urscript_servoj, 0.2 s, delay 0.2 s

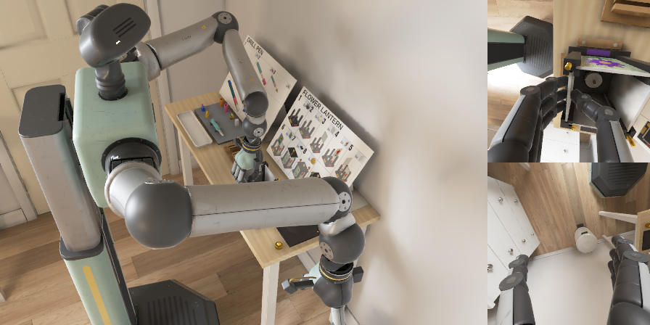R joints -5 127 -3 105 -70 33 22, 413 -531 354, 0 0 -100, 0 100 0, 126, tips 0 -75 145, 23 74 147, 0 74 147, -23 74 147. L joints 100 26 -121 115 -61 5 8, 406 107 116, -13 -3 -99, 97 21 -13, 1, tips 0 11 145, 23 -8 147, 0 -8 147, -23 -8 147. Torso joints 759. Base. Camera 135 -968 1209, 18 72 -67, 97 -24 0
servoj([-0.0897, 2.2161, -0.0590, 1.8331, -1.2204, 0.5750, 0.3780]) # right
rq_move(0) # right
set_thumb([0.000, -0.075, 0.145]) # right
set_index([0.023, 0.074, 0.147]) # right
set_middle([0.000, 0.074, 0.147]) # right
set_ring([-0.023, 0.074, 0.147]) # right
servoj([1.7506, 0.4599, -2.1050, 2.0114, -1.0658, 0.0878, 0.1395]) # left
rq_move(253) # left
set_thumb([0.000, 0.011, 0.145]) # left
set_index([0.023, -0.008, 0.147]) # left
set_middle([0.000, -0.008, 0.147]) # left
set_ring([-0.023, -0.008, 0.147]) # left
set_torso([0.759])
set_base([0.000, 0.000, 0.0000])

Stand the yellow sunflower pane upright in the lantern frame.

servoj([-0.0905, 2.2163, -0.0588, 1.8326, -1.2201, 0.5751, 0.3778]) # right
servoj([1.7519, 0.4621, -2.1050, 2.0125, -1.0651, 0.0884, 0.1384]) # left
rq_move(228) # left
set_thumb([0.000, 0.018, 0.145]) # left
set_index([0.023, -0.016, 0.147]) # left
set_middle([0.000, -0.017, 0.147]) # left
set_ring([-0.023, -0.017, 0.147]) # left
set_base([0.000, 0.000, -0.0003])
